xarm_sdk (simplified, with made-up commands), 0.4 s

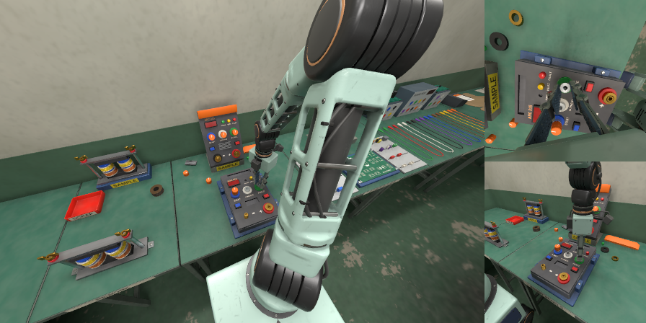R 369 -130 96, 0 1 -100, -91 -43 0, 23. Base. Camera -6 105 681, 64 -26 -72, -37 -93 0
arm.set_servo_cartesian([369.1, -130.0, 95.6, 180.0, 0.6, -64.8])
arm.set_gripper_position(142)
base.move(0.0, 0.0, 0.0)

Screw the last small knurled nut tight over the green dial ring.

arm.set_servo_cartesian([369.2, -130.0, 94.7, 179.3, -0.1, -114.4])
arm.set_gripper_position(60)
base.move(-0.1, 0.1, 0.0)
